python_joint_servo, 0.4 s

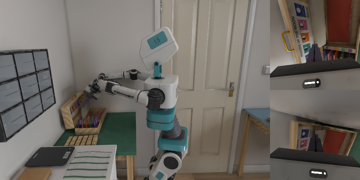R joints 101 15 -112 39 -76 51 -85, 783 -190 185, 57 11 -82, -77 -28 -57, 2. L joints 100 -9 -107 40 75 -68 -16, 720 -1 184, 60 14 -79, -74 -27 -61, 2. Torso joints 336. Base. Camera -164 1206 700, 31 -91 -27, -95 -31 -3
right.servo_j([1.754, 0.269, -1.960, 0.675, -1.323, 0.898, -1.488])
right.gripper.move(0.002)
left.servo_j([1.737, -0.165, -1.873, 0.705, 1.314, -1.195, -0.271])
left.gripper.move(0.002)
torso.move(0.336)
base.move(0.000, 0.000, 0.000)

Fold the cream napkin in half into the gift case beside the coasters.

right.servo_j([1.691, 0.286, -1.986, 0.718, -1.361, 0.820, -1.445])
right.gripper.move(0.000)
left.servo_j([1.678, -0.158, -1.936, 0.747, 1.291, -1.132, -0.192])
left.gripper.move(0.000)
